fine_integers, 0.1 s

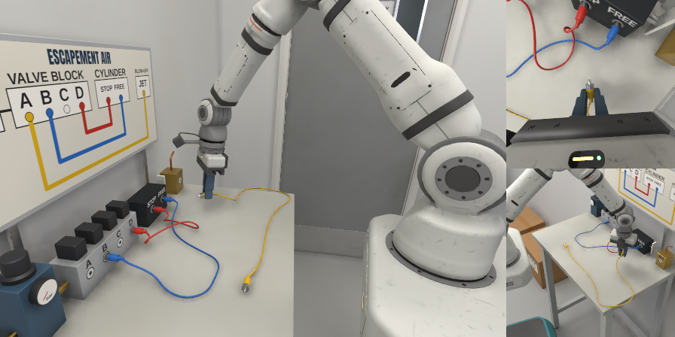R 590 -123 65, 7 8 -99, 71 -70 -1, 12. Base. Camera 220 510 418, 33 -88 -36, -93 -36 4
58950,-12291,6483,-28510,-11858,-1420,1229,0,0,0

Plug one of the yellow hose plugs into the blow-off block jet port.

63177,-17659,6459,-29884,-8480,-1441,0,10,0,0
